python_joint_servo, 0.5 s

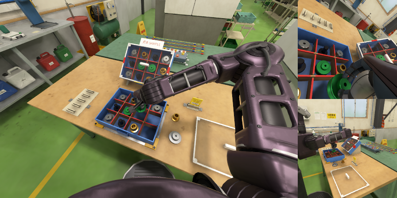R joints 103 24 -108 130 52 -67 87, 405 43 126, 0 -1 -100, 86 51 0, 21, tips 12 22 104, 20 56 105, 5 56 105, -8 36 47, -19 35 43. Torso joints 633. Base. Head 0 52. Camera 126 -1 527, 62 0 -79, 0 -100 0
arm.servo_j([1.795, 0.425, -1.883, 2.268, 0.912, -1.166, 1.517])
arm.gripper.move(0.021)
arm.move_thumb(0.012, 0.022, 0.104)
arm.move_index(0.020, 0.056, 0.105)
arm.move_middle(0.005, 0.056, 0.105)
arm.move_ring(-0.008, 0.036, 0.047)
arm.move_little(-0.019, 0.035, 0.043)
torso.move(0.633)
base.move(0.000, 0.000, 0.000)
head.move(0.000, 0.907)

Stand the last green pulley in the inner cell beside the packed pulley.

arm.servo_j([1.740, 0.402, -1.900, 2.258, 0.842, -1.159, 1.531])
arm.gripper.move(0.006)
arm.move_thumb(0.012, 0.038, 0.099)
arm.move_index(0.019, 0.050, 0.103)
arm.move_middle(0.005, 0.047, 0.102)
arm.move_ring(-0.008, 0.035, 0.047)
arm.move_little(-0.018, 0.035, 0.043)
head.move(0.000, 0.905)
